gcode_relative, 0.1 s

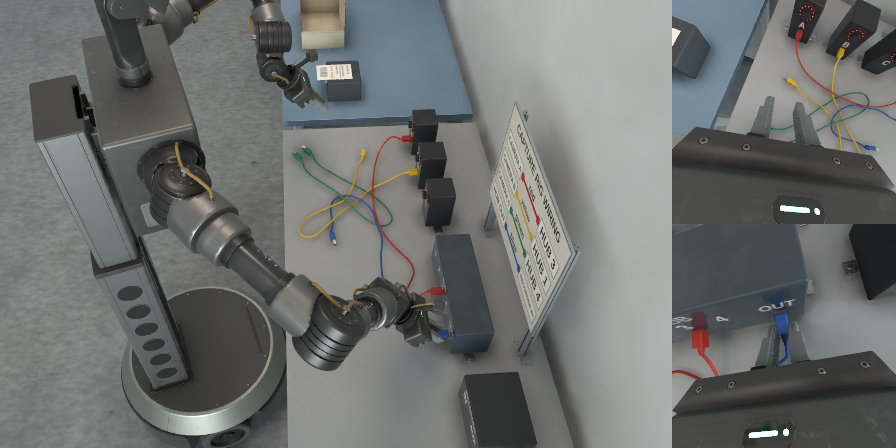R 551 -488 821, 61 -18 -77, -29 -96 0, 15. L 510 208 978, 63 -9 -77, -14 -99 0, 28. Base. Camera 68 -1086 2139, 22 59 -78, 94 -35 0

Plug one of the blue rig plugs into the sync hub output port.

T1 G91 G1 X1.1 Y-0.2 Z0.0 A0.0 B0.0 C0.0 S0.0
